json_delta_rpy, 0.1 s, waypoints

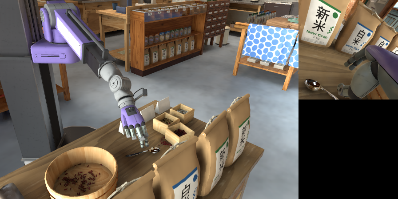R 462 -589 761, 22 -21 -95, 24 -93 26, 43, tips 15 19 122, 24 77 123, 6 77 123, -9 31 79, -18 32 71. Camera 441 -1275 1300, 5 88 -47, 100 -4 3

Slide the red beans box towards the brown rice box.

{"arm": {"position": {"x": 35.7, "y": 23.1, "z": -16.2}, "rotation": {"roll": 5.2, "pitch": 7.2, "yaw": 0.3}, "thumb": {"thumb_x": 0.1, "thumb_y": -0.6, "thumb_z": 0.1}, "index": {"index_x": -0.4, "index_y": -0.2, "index_z": 0.0}, "middle": {"middle_x": 0.0, "middle_y": 0.2, "middle_z": 0.1}, "ring": {"ring_x": -0.1, "ring_y": -0.1, "ring_z": -0.4}, "little": {"little_x": 0.3, "little_y": 0.3, "little_z": 0.5}}}
